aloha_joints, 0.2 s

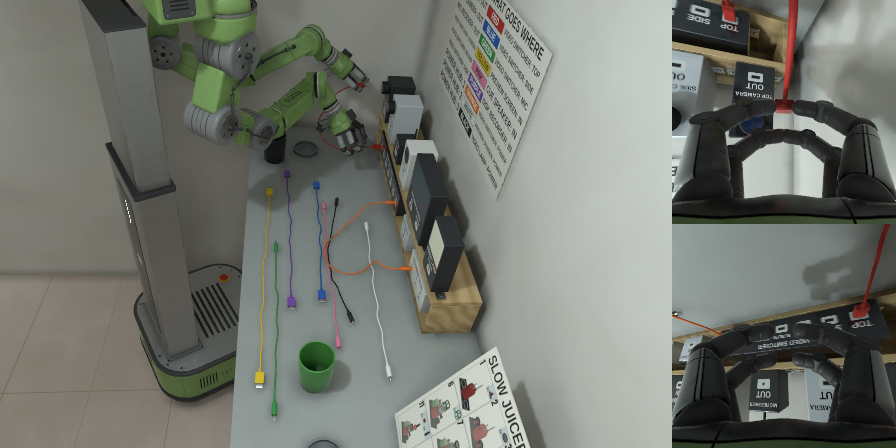R joints -25 -22 65 55 -6 -102 13, 542 -148 104, 44 -46 -77, 73 69 1, 17, tips 18 -17 131, 18 17 131, -18 17 131, -18 -16 131. L joints -20 -11 56 73 16 -81 -59, 646 21 238, 75 -16 -64, 20 98 0, 14, tips 18 15 131, 18 -15 131, -18 -5 130, -18 5 130. Torso joints 810. Base. Camera -350 -1257 1070, 44 59 -68, 84 -53 9
[-0.351, -0.189, 0.969, 1.282, 0.279, -1.405, -1.034, 0.11, 0.018, 0.015, 0.131, 0.018, -0.015, 0.131, -0.018, -0.005, 0.130, -0.018, 0.005, 0.130, -0.441, -0.381, 1.139, 0.954, -0.096, -1.781, 0.225, 0.14, 0.018, -0.017, 0.131, 0.018, 0.017, 0.131, -0.018, 0.017, 0.131, -0.018, -0.016, 0.131, 0.810, 0.000, 0.000, 0.000]

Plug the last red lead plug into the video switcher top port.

[-0.330, -0.235, 0.897, 1.310, 0.328, -1.241, -1.207, 0.00, 0.019, 0.007, 0.127, 0.013, -0.001, 0.123, -0.018, 0.006, 0.123, -0.018, -0.006, 0.123, -0.368, -0.429, 1.218, 0.964, 0.067, -1.911, 0.271, 0.14, 0.018, -0.016, 0.131, 0.018, 0.017, 0.131, -0.018, 0.016, 0.131, -0.018, -0.016, 0.130, 0.810, 0.000, 0.000, 0.000]
